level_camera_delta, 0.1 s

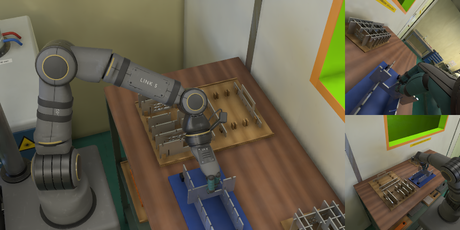R 92 905 628, 5 100 -6, 26 -7 -96, 0, tips 12 34 105, 18 44 106, 4 46 105. Base. Camera 1015, 0 72 69, 100 0 0

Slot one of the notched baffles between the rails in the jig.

R501526500500499500500t501512496i499493497m500496498 B500500500
